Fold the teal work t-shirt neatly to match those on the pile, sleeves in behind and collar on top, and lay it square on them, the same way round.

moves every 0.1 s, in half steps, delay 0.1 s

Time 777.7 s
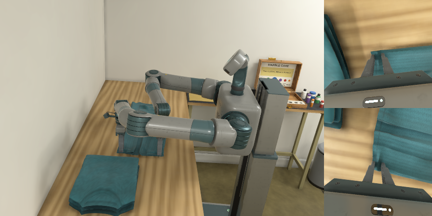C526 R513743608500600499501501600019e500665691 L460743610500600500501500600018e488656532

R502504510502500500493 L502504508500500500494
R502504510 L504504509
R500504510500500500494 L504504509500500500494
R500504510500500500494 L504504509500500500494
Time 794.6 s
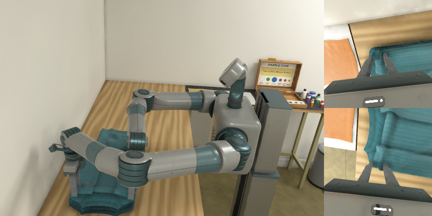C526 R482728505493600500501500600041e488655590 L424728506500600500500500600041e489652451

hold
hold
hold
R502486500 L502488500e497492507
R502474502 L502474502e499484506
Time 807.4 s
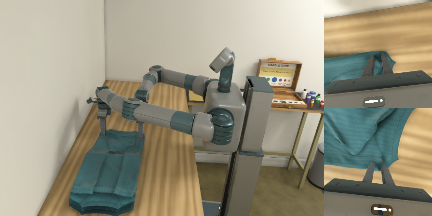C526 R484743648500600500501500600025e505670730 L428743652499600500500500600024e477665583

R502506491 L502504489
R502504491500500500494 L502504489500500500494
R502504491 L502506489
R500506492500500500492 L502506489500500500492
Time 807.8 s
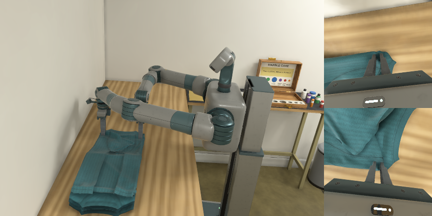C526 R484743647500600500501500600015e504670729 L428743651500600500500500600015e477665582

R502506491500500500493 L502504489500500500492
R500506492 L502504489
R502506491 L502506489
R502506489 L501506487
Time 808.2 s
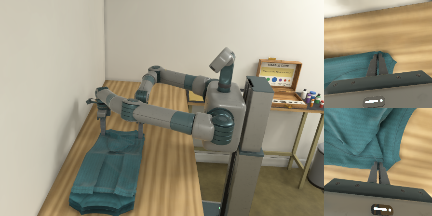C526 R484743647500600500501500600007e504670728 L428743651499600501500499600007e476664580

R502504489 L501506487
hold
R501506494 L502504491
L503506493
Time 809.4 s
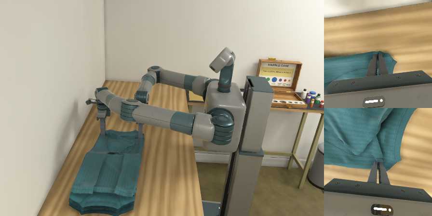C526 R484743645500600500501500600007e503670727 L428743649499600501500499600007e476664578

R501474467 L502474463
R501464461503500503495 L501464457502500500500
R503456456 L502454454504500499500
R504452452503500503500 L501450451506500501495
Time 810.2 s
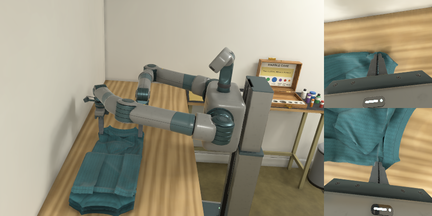C526 R484733634497600503501497600002e496663716 L428733637499600503500497600004e472656562

R501430432503500505500 L498430429507500503500
R500426428503498505500 L497426425507500503500
R500424426503498505500 L499422422507500503500
R497422425506500507500e477436415 L499418422507500505500
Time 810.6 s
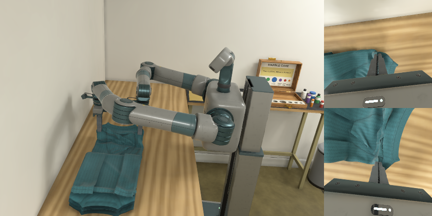C526 R484722624495600505501495600002e491656705 L427722627497600507500493600004e471650548

R499420424506500507500 L501418422507500505500
R499418424506500507500 L499416420507500505500
R500418426504500507500 L499416422507500505500
R498420429503500505500 L497416425507500505500
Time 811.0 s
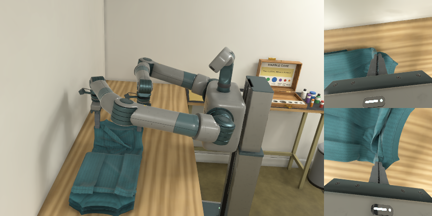C526 R483710612491599508501492600002e487645692 L426710615494599511501489599004e473643533

R499420433503500505500 L500418426509500504500
R500422436505498505500e510424426 L501418430
R499424439505498505500e519410430 L500420434509500502500e525468437
R499426443505498505500 L501422438507498503500
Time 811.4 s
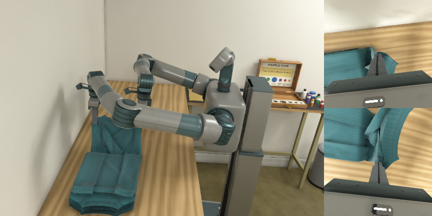C526 R483698602489599510501490600002e487636679 L426697603492598516501484599004e476638521

R500428447503500505500 L501424440507498505500
R501432449503500505500 L500430445507498505500
R500436453503500505500 L499434449507500503500
R501440457e523448448 L500438455507500503500
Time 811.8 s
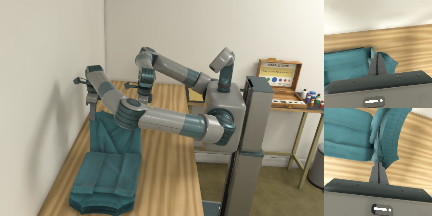C526 R482687593486598512500488599002e490624669 L425686593490598519500481598004e480633511

R501444461503500503500e530438452 L501442457507500503500
R502448465503500503500e531442456 L502446463507500503500
R502454471503500503500 L503450467
R500460473503498503500 L502456471504500501500
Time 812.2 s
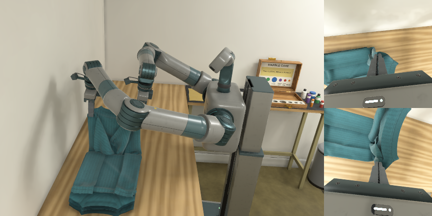C526 R482678586484598514501486599002e494615661 L425677586489597523501477597004e484631505

R500472484 L502470481
hold
L502492498
hold
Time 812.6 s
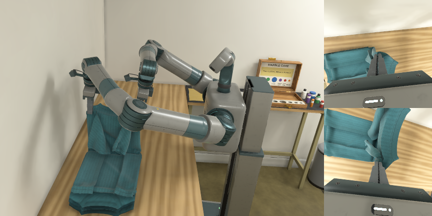C526 R482673582483597515500484599002e497611657 L425672582489596525501475597004e485629503

hold
hold
hold
hold
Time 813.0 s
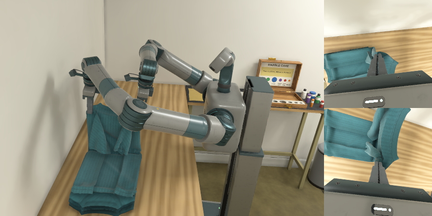C526 R482673582483597515500484599002e497611656 L425671582489596525501475597004e485629503

R503498503 L503498503
R503498505 L503498505
hold
hold
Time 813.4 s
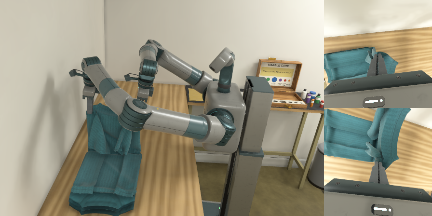C526 R482673582483597515500484599002e497611657 L425671582489596525501475597004e485629503

hold
hold
hold
hold
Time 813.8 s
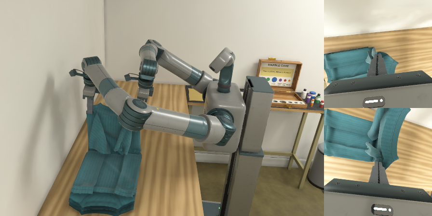C526 R482673583483597515500484599002e497611657 L425671582489596525501475597004e485629503

hold
hold
hold
hold
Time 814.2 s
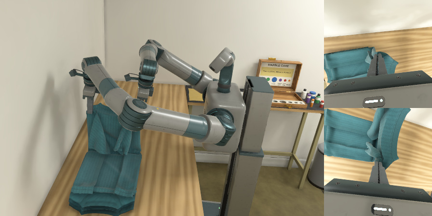C526 R482673583483597515500484599002e497611657 L425671582489596525501475597004e485629503

hold
hold
hold
hold
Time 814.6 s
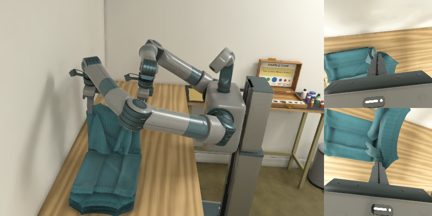C526 R482673583483597515500484599002e497611657 L425671582489596525501475597004e485629503

hold
hold
L501498504
R503498505 L501498506 B500501500
R502498508 L500498508 B499502500
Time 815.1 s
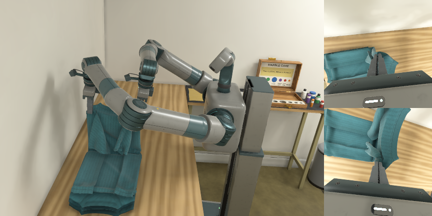C526 R482673583483597515500484599002e497611657 L425671582489596525501475597004e485629503

R500498510 L500498510 B499503500
R499498513 L501498514 B498505501
R500498518 L500496518 B498506501
R499498521500502500500 L499498521 B497507501
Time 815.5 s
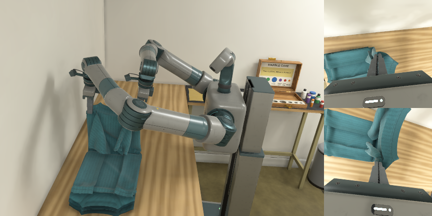C526 R482673582483597515500485599002e497611657 L425671582489596525501475597004e485629503

R497498525 L497498525 B497508501
R496498530 L497498531 B497509501
R495498532 L495498532 B497510501
R495498534 L493498534 B496511501
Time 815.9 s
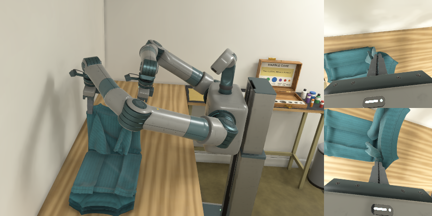C526 R482673582483597515500485599002e497611656 L425671582489596525500475597004e485629502

R494498536 L494498538 B495512502
R494498538 L495496540502502502500 B495513502
R495498540 L495496542 B495514502
R492498545500502500500 L492496545 B495515502
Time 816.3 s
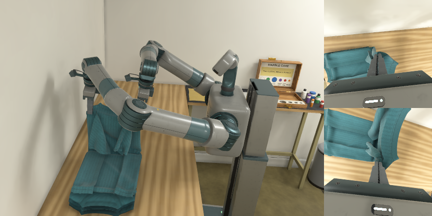C526 R482673582483597515500485599002e498612656 L425671581488596525500475597004e485629501

R492498545 L492498547 B495515502
R493498549 L491496549 B495515502
R493498549e502502545 L493498553 B494516502
R491498551 L491498553 B494517502
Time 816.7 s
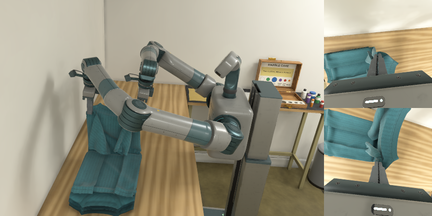C526 R482673581483597515500485599002e499613656 L425671581488596526500474597004e485629500

R493498551 L493498553 B494517502
R491498551 L491498551 B494517502
R489500552500502500500 L489498554500502502500 B494517503
R489498554 L490498556 B494517502
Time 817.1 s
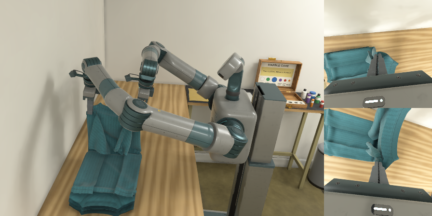C526 R482673581483597515499485599002e501613655 L425671581488596525500474597004e486628500

R491498551 L489498554 B494517502
R491498551 L491498553 B494517502
R491498551 L491496553e492496565 B494517503
R491498549502502502500 L491498551e494496565 B494516502
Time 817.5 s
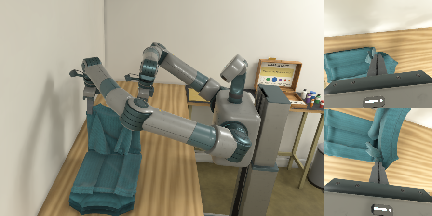C526 R482673581483597515499485599002e503614655 L425671581488596525500474597004e487628501

R491498549 L491498549500502500500 B494516502
R492496547 L493498549 B494515502
R492496545500502500500 L492498547 B495515502
R493498541 L492498545 B495514502
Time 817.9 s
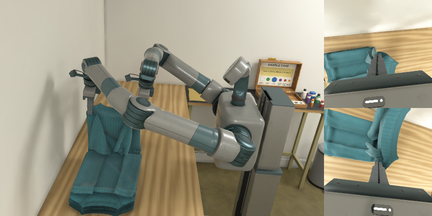C526 R482673582482597515500484599002e506615655 L425671581488596525500474597004e489627502

R493498541 L491498543 B495513502
R494500538e509506533 L492498539 B495512502
R496498536 L496496538 B496512501
R495498534 L495498534 B496511501
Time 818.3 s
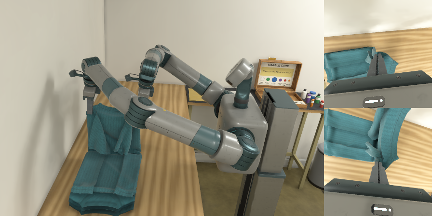C526 R482673582482597515500485599002e509617654 L425671581488596525500475597004e491628505

R494498528 L496498530 B497510501
R495498526 L495498526 B497509502
R497498523 L497498523 B498508501
R498498519 L496498519 B498506501
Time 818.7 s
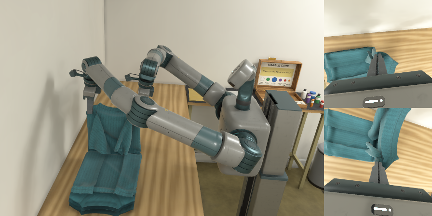C526 R482673582482597515499485599002e511617654 L425671581488596525499475597004e492628507

R498498517 L500498518 B498505500
R499498515 L499498515 B498504501
R500498510 L502498510 B499503500
hold
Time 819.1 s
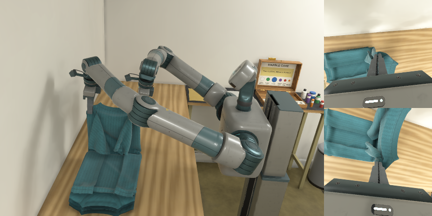C526 R482673582482597515499485599002e512618654 L425671582488596525499475597004e493628508

L502498502500502500500
hold
hold
hold
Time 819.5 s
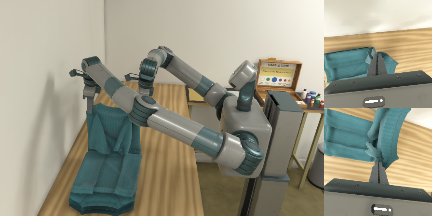C526 R482673583482597515499485599002e512618654 L425671582488596525500475597004e494629509

hold
L503498497
hold
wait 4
R502502489e497496488 L504500489502500502500
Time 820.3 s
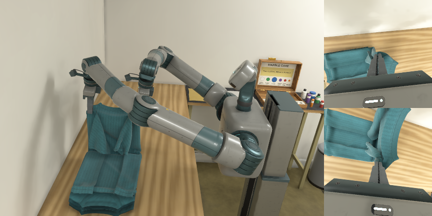C526 R482673583482597515499485599002e512618654 L425671582488596525500475597004e494628509

R502504481502502500500e498488480 L503504479504500501500
R504508470e497482468 L503506469506500501500
R504508462e496480462 L502508463
R503510458502500498500e491486459 L503510458506500499500
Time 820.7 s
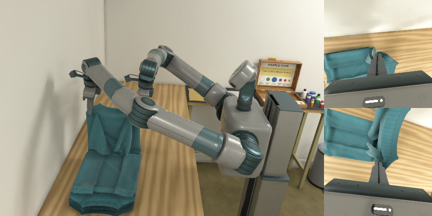C526 R482674581483597516500484599002e512616652 L425672580488596526500474596004e493629505

R503512456502500498500 L503512456506500499500
R502516452502500498500 L502514452506500499500
R503518448 L503518448508500498500
R502522444502500498500 L502522444508500500500
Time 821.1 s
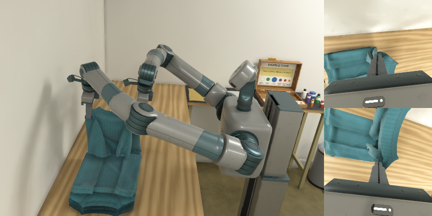C526 R482676575484597517500483599002e511614646 L425674574488595529500471596004e492631496

R503524442503502497500 L503526440510500500500
R503530440 L502530436510500498500
R504536436503500497500 L501534432510502498500
R503542432503500497500 L503542430510502498500
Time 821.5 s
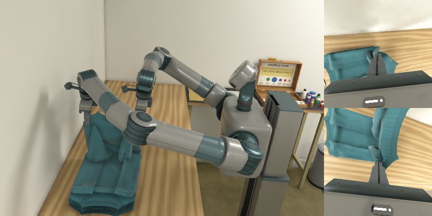C526 R482680566486597518500482598002e508615637 L425678565488594533500466594004e491634483

R502548428503500497500 L502548426510502498500
R502554426503500497500e477526415 L501554424512500497500
R501558424503500497500 L503560421514500497500
R501562424503502495500 L503562421514502497500
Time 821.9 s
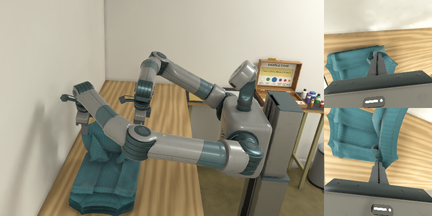C526 R482687555487597521500479598002e504619625 L425685554490592538500461592004e492641470

R502564426503502495500 L503566423514502497500
R502564428503502495500 L502566426512502497500
R501562430503500497500 L502566428512502497500
R502560434503500497500 L503562432512502497500
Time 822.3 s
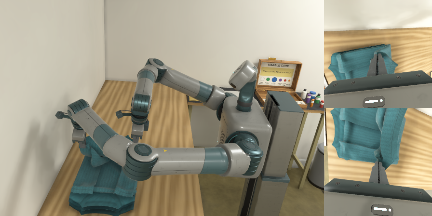C526 R482697543490597523500477597002e501624611 L424696542492589545500455589004e494650456

R502558438503500497500 L502558434512502497500e517546449
R503554442503500497500 L503554440510502498500e515542458
R502550446504500499500 L502550444510500498500
R503546450504500499500 L503546448508500498500
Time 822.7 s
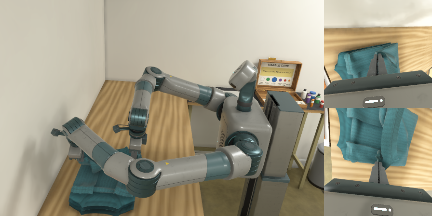C526 R482707533493596525500475597002e499631599 L424705531494586551500449586004e497658447

R504542454504500499500 L502542452508500498500
R503538458 L503540456508502498500
R502536463502502500500 L501536461508502498500
R502532465502502500500 L502532465508502498500
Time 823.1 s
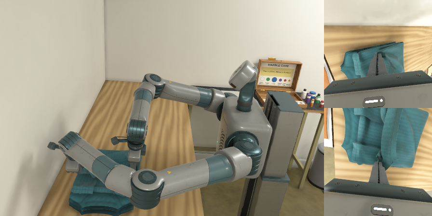C526 R482714525494596528500472596002e499636589 L424713523495584554500445584004e500664441

R503528469 L501528467506500499500
R504524470502500500500 L502526471506500499500
R503520475 L503524475
R502514483 L502514483
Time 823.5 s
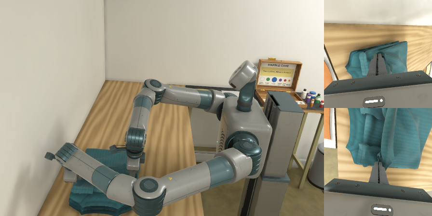C526 R482719519494596529500471596002e500640583 L424718517496582558500442582004e502668438

R502508491500500500500 L502508491502500500500
hold
L502498502
hold
